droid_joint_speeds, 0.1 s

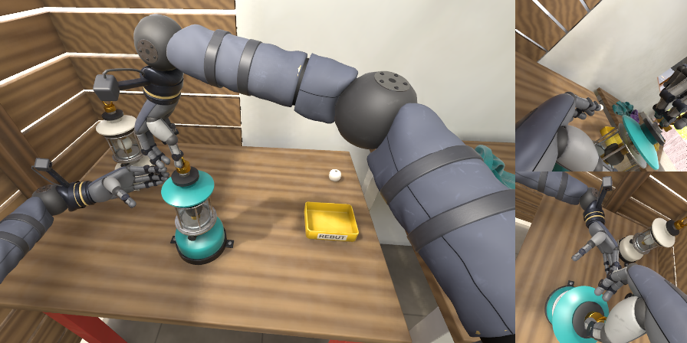R joints 102 0 -86 63 96 -82 10, 551 98 1055, -20 -27 -94, 55 76 -34, 35, tips 19 25 124, 24 75 125, 6 75 125, -10 40 66, -21 39 60. L joints 52 38 -50 52 150 -76 -8, 595 179 953, -48 -88 0, -88 48 0, 96, tips 15 12 123, 21 -106 124, 4 -106 125, -13 -107 122, -28 -104 102. Torso joints 648. Base. Head -9 41. Camera 133 -13 1368, 75 -12 -66, -16 -99 0

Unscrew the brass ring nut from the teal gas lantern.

[-0.02, -0.02, 0.02, -0.21, 0.00, -0.02, -0.19, 0.55, -0.006, -0.013, 0.001, 0.000, 0.000, 0.000, 0.000, 0.000, 0.000, 0.000, 0.000, 0.000, 0.000, 0.000, 0.000, 0.00, 0.00, 0.00, 0.02, 0.00, 0.02, 0.00, 0.00, 0.000, 0.000, 0.000, 0.000, 0.000, 0.000, 0.000, 0.000, 0.000, 0.000, 0.000, 0.000, 0.000, 0.000, 0.000, 0.000, 0.000, 0.000, 0.00, 0.00, 0.00]
